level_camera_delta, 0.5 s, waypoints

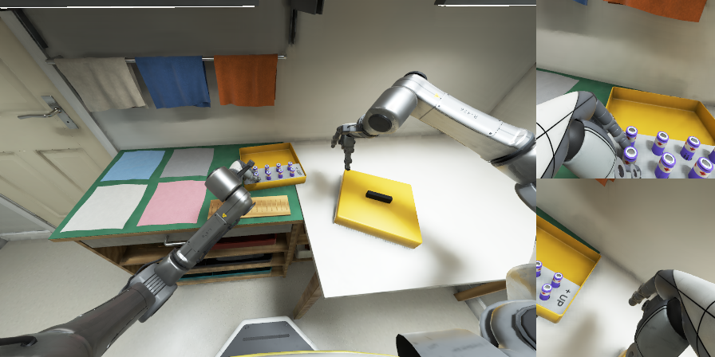R 246 386 493, 0 100 0, -6 0 100, 74, tips 9 -10 133, 17 112 134, 7 47 80, -11 44 71. L -51 497 507, 58 73 36, 52 1 -86, 11, tips 15 -31 135, 16 -70 136, 7 -47 80, -11 -43 71. Base. Head -4 45. Camera 563, 0 71 70, 100 0 0

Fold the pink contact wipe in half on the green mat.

R495503492500499503484t500512503i500483503m500500497r500500498 L497469496500500501502t500501500i500499500m500500500r500500499
